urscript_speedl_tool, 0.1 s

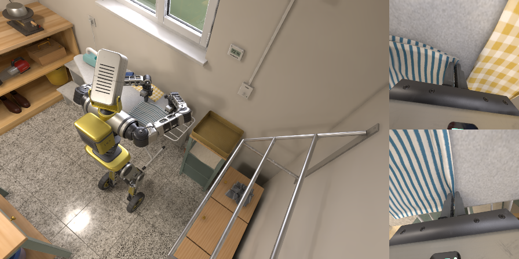R 37 1301 1057, -5 100 -7, 59 8 81, 5. L -170 1300 1186, -4 100 -7, 48 8 87, 4. Base. Camera 2195, 14 80 58, 98 -18 0

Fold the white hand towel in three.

speedl(in_tool([0.000, 0.000, 0.000, 0.00, 0.00, 0.00]), a=5) # right
rq_move(242) # right
speedl(in_tool([0.000, 0.000, 0.000, 0.00, 0.00, 0.00]), a=5) # left
rq_move(245) # left
set_base([0.000, 0.000, 0.00])
